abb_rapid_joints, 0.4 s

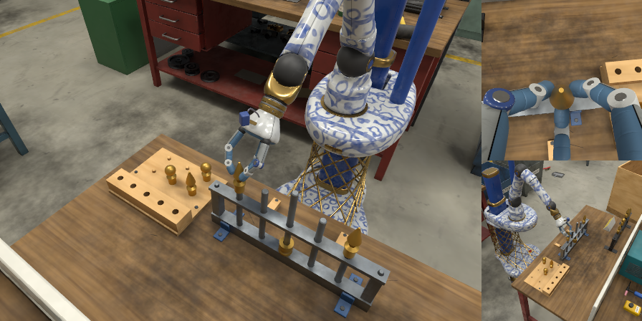R joints 13 16 7 115 -21 6 142, 624 -71 220, 68 -9 -73, -48 -80 -35, 21, tips 0 -18 146, 16 8 146, -17 10 144. Torso joints 486. Base. Camera 1081 213 777, -61 -38 -69, -53 85 0
MoveAbsJ [12.8,16.1,6.7,114.9,-21.3,6.4,141.6], vmax, fine, tool0;
g_MoveTo 20.6;
Set_thumb [0.0,-17.5,146.2];
Set_index [15.6,8.4,145.5];
Set_middle [-17.0,10.0,144.0];
Set_torso [485.9];
Set_base [0.0,0.0,0.0];

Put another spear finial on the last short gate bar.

MoveAbsJ [10.8,16.9,4.5,115.4,-21.8,4.8,142.4], vmax, fine, tool0;
g_MoveTo 5.7;
Set_thumb [0.0,0.2,137.1];
Set_index [-1.9,-7.7,133.5];
Set_middle [-2.9,-0.7,135.1];
Set_base [0.0,-0.1,0.0];
